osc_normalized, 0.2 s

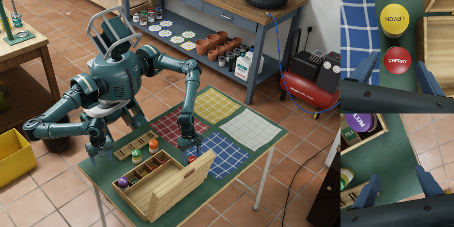R 376 -354 138, -1 0 -100, -20 -98 0, 66. L 605 5 69, 33 -9 -94, -27 -96 0, 70. Base. Camera 1367 -840 1333, -56 51 -65, 68 73 0

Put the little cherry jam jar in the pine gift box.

[0.000, 0.000, 0.000, 0.000, 0.000, 0.000, -0.20, 0.000, 0.000, 0.000, 0.000, 0.000, 0.000, 0.45, 0.000, 0.000, 0.000]
